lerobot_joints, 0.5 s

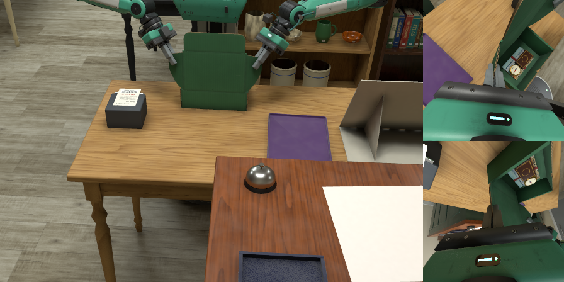R joints 96 45 -98 119 -100 45 17, 558 -49 176, 31 57 -76, -88 47 -1, 2. L joints 91 72 -92 126 87 -48 3, 537 230 175, 40 -51 -76, -79 -62 -1, 2. Torso joints 564. Base. Camera 2074 331 954, -80 -13 -58, -16 99 0
{"right_j1.pos": 95.7, "right_j2.pos": 44.6, "right_j3.pos": -98.0, "right_j4.pos": 118.8, "right_j5.pos": -99.9, "right_j6.pos": 45.1, "right_j7.pos": 16.8, "right_grip.pos": 2, "left_j1.pos": 90.6, "left_j2.pos": 71.6, "left_j3.pos": -92.3, "left_j4.pos": 125.6, "left_j5.pos": 86.9, "left_j6.pos": -47.8, "left_j7.pos": 2.7, "left_grip.pos": 2, "t1.pos": 563.6, "forward.pos": 0.0, "left.pos": 0.0, "turn_left.pos": 0.0}

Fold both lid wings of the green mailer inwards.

{"right_j1.pos": 94.7, "right_j2.pos": 40.2, "right_j3.pos": -96.7, "right_j4.pos": 125.3, "right_j5.pos": -122.0, "right_j6.pos": 58.2, "right_j7.pos": 55.3, "right_grip.pos": 0, "left_j1.pos": 89.8, "left_j2.pos": 68.5, "left_j3.pos": -91.6, "left_j4.pos": 134.0, "left_j5.pos": 62.1, "left_j6.pos": -56.7, "left_j7.pos": 43.2, "left_grip.pos": 0, "t1.pos": 563.7, "forward.pos": -0.1, "left.pos": -0.1, "turn_left.pos": 0.0}
